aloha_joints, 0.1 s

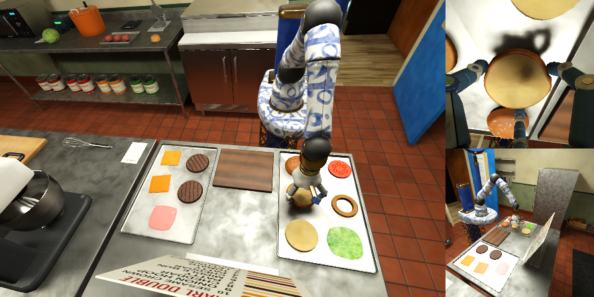R joints -10 35 -2 109 3 36 113, 501 64 45, 1 1 -100, -30 -96 -1, 92, tips 0 -59 147, 44 26 146, -45 26 146. Torso joints 578. Base. Camera 911 -71 755, -62 -20 -75, -19 98 -10
[-0.169, 0.605, -0.038, 1.901, 0.054, 0.628, 1.965, 0.65, 0.000, -0.059, 0.147, 0.044, 0.026, 0.146, -0.045, 0.026, 0.146, 0.578, 0.000, 0.000, 0.000]

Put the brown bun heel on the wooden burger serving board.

[-0.173, 0.569, -0.043, 1.893, 0.053, 0.673, 1.966, 0.60, 0.000, -0.056, 0.147, 0.041, 0.024, 0.146, -0.043, 0.024, 0.146, 0.578, 0.000, 0.000, 0.000]
